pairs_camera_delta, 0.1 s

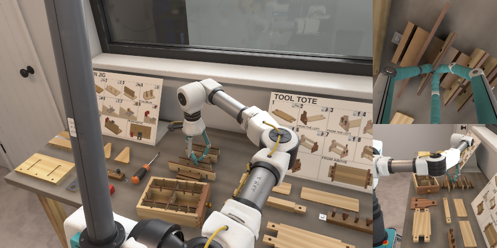R 41 145 1200, 9 83 55, 42 -53 74, 1, tips 0 -9 199, 5 4 199, -4 4 199. Base. Camera 831, -9 -83 -55

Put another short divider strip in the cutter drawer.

position x=-4 y=-30 z=-21 rotation rx=+0.4 ry=+0.5 rz=+0.1 grip=-1 thumb thumb_x=+0 thumb_y=+8 thumb_z=-2 index index_x=-8 index_y=-6 index_z=-3 middle middle_x=+8 middle_y=-6 middle_z=-4
